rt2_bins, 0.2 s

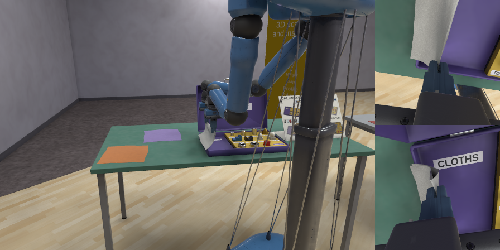R 587 -42 136, -1 0 -100, -50 -86 1, 2. L 422 54 135, 0 0 -100, -50 -87 0, 2. Base. Camera -618 1033 594, 76 -58 -29, -61 -79 -1

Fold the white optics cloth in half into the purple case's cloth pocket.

0 128 128 128 128 128 128 250 128 128 128 128 128 128 255 128 128 128
